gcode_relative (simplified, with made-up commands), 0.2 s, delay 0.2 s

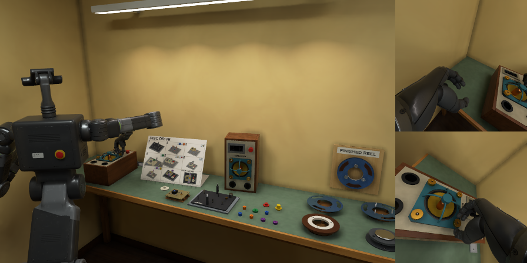R 511 -223 159, 1 0 -100, 71 71 0, 27, tips 15 26 124, 24 68 125, 6 68 125, -10 39 64, -22 39 59. L 403 130 221, 25 -66 -71, -94 -35 0, 29, tips 15 -25 124, 24 -68 125, 6 -69 126, -10 -40 66, -21 -39 60. Base. Camera -1505 -610 836, 96 -7 -26, -8 -100 -2

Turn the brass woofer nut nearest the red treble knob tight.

T1 G91 G1 X0.7 Y-0.1 Z-0.3 A0.0 B0.0 C17.3 S27.4
T2 G91 G1 X0.0 Y0.0 Z0.0 A0.0 B0.0 C0.0 S29.2
